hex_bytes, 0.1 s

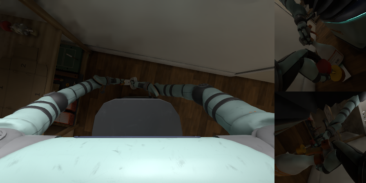R -16 805 62, -28 89 35, -94 -32 9, 21, tips 2 23 102, 17 58 105, 3 56 105. L -147 846 70, 10 99 8, -99 11 -12, 44, tips 14 -11 104, 18 -68 105, 4 -68 105. Base. Head 0 62. Camera 1035, 0 100 -1, 100 0 0

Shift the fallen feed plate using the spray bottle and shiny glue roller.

800800800800800800EC2800800800800800800800800800800800800800800800A52800800800800800800800800800800800800800800
